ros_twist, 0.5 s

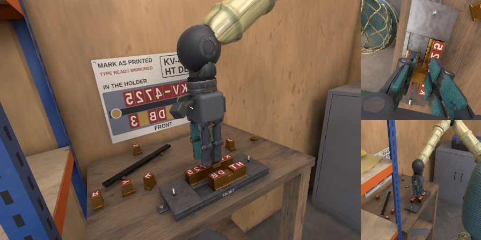R 535 51 102, 0 0 -100, 100 0 0, 23. Base. Camera 210 240 316, 88 -36 -32, -41 -91 -11

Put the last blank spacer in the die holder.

twist: {linear: {x: -0.038, y: 0.065, z: -0.016}, angular: {x: 0.00, y: -0.01, z: 0.08}}
gripper: {position: 0.000}
cmd_vel: {linear: {x: 0.000, y: 0.000}, angular: {z: 0.000}}
